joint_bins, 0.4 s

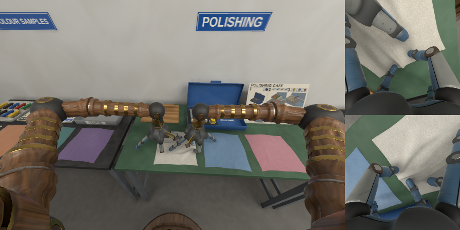R joints 42 90 -99 124 84 -83 67, 536 -112 868, 0 0 -100, 97 26 0, 35, tips 0 -27 179, 146 0 157, 0 28 178, -146 0 157. L joints 40 89 -99 124 84 -83 99, 537 94 868, 0 0 -100, -97 -25 0, 48, tips 0 33 178, 146 0 157, 0 -35 178, -146 0 157. Torso joints 241. Base. Camera 120 3 1494, 75 3 -66, 4 -100 0

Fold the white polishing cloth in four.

128 128 128 128 128 128 128 31 128 133 128 128 128 128 128 123 128 128 128 128 128 128 128 128 128 128 128 48 128 124 128 128 128 128 128 131 129 128 128 128 128 128 128 128
